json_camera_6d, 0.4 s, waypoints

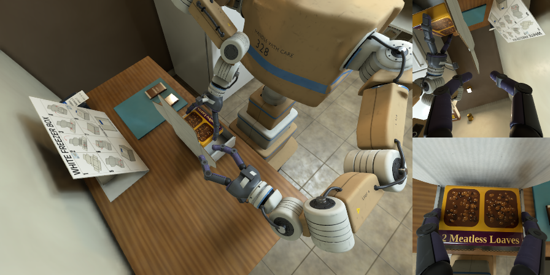R -21 -50 733, -37 72 59, -66 -65 38, 126, tips 0 -80 142, 0 81 142. L 10 45 505, -70 -53 47, -71 51 -48, 34, tips 0 25 146, 0 -25 146. Base. Camera 1574, -8 -45 -89
{"right": {"position": [-0.021, -0.050, 0.733], "rotation": [-0.657, 0.247, -0.712, -0.660, -0.646, 0.384], "gripper": 0.126, "thumb": [0.000, -0.080, 0.142], "index": [0.000, 0.081, 0.142]}, "left": {"position": [0.010, 0.045, 0.505], "rotation": [-0.019, 0.673, 0.739, -0.709, 0.512, -0.485], "gripper": 0.034, "thumb": [0.000, 0.025, 0.146], "index": [0.000, -0.025, 0.146]}, "base": [0.000, 0.000, 0.000]}

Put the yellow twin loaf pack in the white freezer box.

{"right": {"position": [-0.019, -0.040, 0.751], "rotation": [-0.656, 0.246, -0.713, -0.659, -0.647, 0.384], "gripper": 0.126, "thumb": [0.000, -0.052, 0.150], "index": [0.000, 0.037, 0.150]}, "left": {"position": [0.010, 0.045, 0.505], "rotation": [-0.017, 0.674, 0.739, -0.710, 0.512, -0.484], "gripper": 0.034, "thumb": [0.000, 0.025, 0.146], "index": [0.000, -0.025, 0.146]}, "base": [0.000, 0.000, 0.000]}
